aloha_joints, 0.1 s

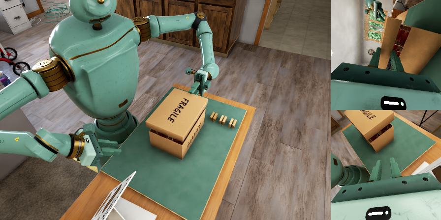R joints 110 86 -95 118 -71 63 -66, 461 -271 185, 26 72 -64, 94 -34 0, 24. L joints 104 63 -124 108 15 51 119, 481 139 146, 16 -99 0, 0 0 -100, 29. Torso joints 246. Base. Camera 868 -468 759, -48 53 -70, 77 64 -4
[1.822, 1.092, -2.161, 1.887, 0.264, 0.886, 2.081, 0.26, 1.916, 1.493, -1.663, 2.061, -1.231, 1.106, -1.146, 0.22, 0.246, 0.000, 0.000, 0.000]

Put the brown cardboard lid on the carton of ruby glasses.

[1.816, 1.088, -2.160, 1.882, 0.266, 0.887, 2.076, 0.19, 1.916, 1.493, -1.663, 2.060, -1.230, 1.106, -1.146, 0.22, 0.246, 0.000, 0.000, 0.000]
